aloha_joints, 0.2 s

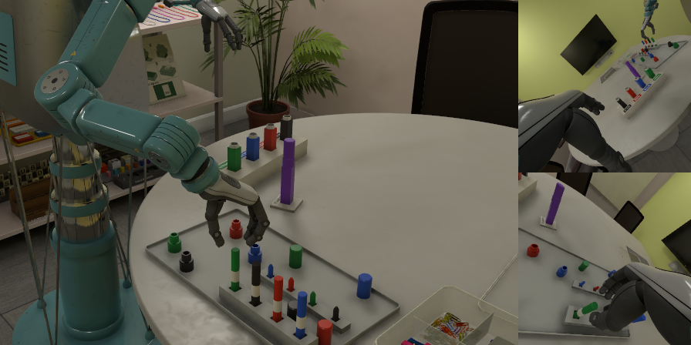R joints -49 14 88 83 86 -72 -59, -67 -657 138, 0 0 -100, 88 -47 0, 36, tips 15 21 124, 21 72 125, 4 72 125. L joints 61 24 -60 88 90 -60 -41, 479 -11 234, 1 -26 -97, -4 97 -26, 96, tips 15 12 123, 21 -106 124, 4 -106 125. Torso joints 353. Base. Camera -721 -1360 747, 64 63 -45, 71 -70 2
[1.071, 0.427, -1.045, 1.534, 1.575, -1.039, -0.723, 1.00, 0.015, 0.012, 0.123, 0.021, -0.106, 0.124, 0.004, -0.106, 0.125, -0.860, 0.248, 1.534, 1.457, 1.502, -1.255, -1.028, 0.37, 0.015, 0.021, 0.124, 0.021, 0.072, 0.125, 0.004, 0.072, 0.125, 0.353, 0.000, 0.000, 0.000]

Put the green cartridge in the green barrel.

[1.071, 0.426, -1.045, 1.534, 1.574, -1.039, -0.723, 1.00, 0.015, 0.012, 0.123, 0.021, -0.106, 0.124, 0.004, -0.106, 0.125, -0.847, 0.247, 1.521, 1.440, 1.494, -1.243, -1.045, 0.29, 0.015, 0.025, 0.124, 0.021, 0.068, 0.125, 0.004, 0.067, 0.125, 0.353, 0.000, 0.000, 0.000]
